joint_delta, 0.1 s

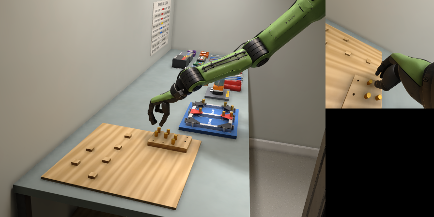R joints 6 39 66 -62 76, 426 -579 81, 2 -5 -100, 24 -97 5, 15, tips 15 32 124, 24 61 126, 6 62 126, -10 41 66. Torso joints 923. Base. Camera 1280 227 592, -69 -63 -36, -70 72 7

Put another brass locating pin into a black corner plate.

R539482460483498500t500500500i500500500m500500500r500500499 B500500500
